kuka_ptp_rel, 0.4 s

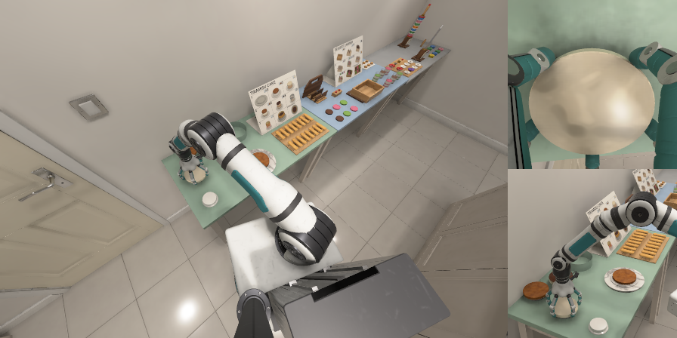R joints -31 62 75 0 44 -107, 608 332 39, 0 0 -100, -74 67 0, 121, tips 0 -70 146, 65 -21 146, 40 55 147, -40 55 146, -66 -21 147. Torso joints 756. Base. Camera 10 168 888, 51 -17 -84, -31 -95 0

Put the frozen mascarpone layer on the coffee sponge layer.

PTP_REL {A1 4.32, A2 -5.76, A3 8.83, A4 -0.03, A5 -2.98, A6 5.44}
GRIP(106.5)
SET_thumb({thumb_x 0.0, thumb_y 0.4, thumb_z 0.9})
